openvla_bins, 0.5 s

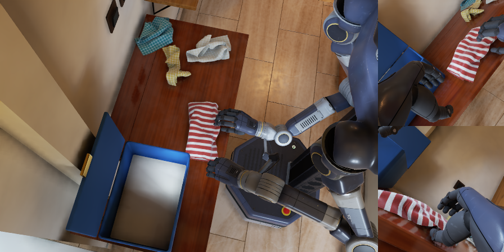R 123 0 1293, -84 1 55, -50 -43 -76, 43, tips 15 18 125, 21 76 125, 4 76 125, -13 77 121, -28 79 109. L 118 159 1150, -13 30 94, 80 59 -7, 52, tips 15 -13 124, 21 -80 126, 4 -80 125, -12 -81 121, -28 -83 110. Base. Camera 1233, 2 -37 -93

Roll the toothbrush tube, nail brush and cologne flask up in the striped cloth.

118 126 130 123 143 122 122 128 128 128 128 128 128 128 128 128 128 128 128 128 128 128 128 128 128 128 128 128 138 128 128 128 128 128 128 128 128 128 128 128 128 128 128 128 128 128 128
